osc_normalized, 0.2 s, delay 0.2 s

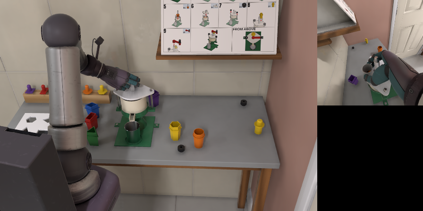R 568 9 214, 66 -26 -71, -35 -94 1, 30, tips 16 24 124, 24 69 126, 6 68 125, -10 43 56, -22 42 51. Base. Camera -479 -457 952, 75 26 -61, 29 -96 -5

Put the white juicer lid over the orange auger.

[0.005, 0.001, -0.011, 0.000, 0.000, 0.000, 0.69, 0.000, 0.000, 0.000, 0.000, 0.000, 0.000, 0.000, 0.000, 0.000, 0.000, 0.000, 0.000, 0.000, 0.000, 0.000, 0.000, 0.000, 0.000]
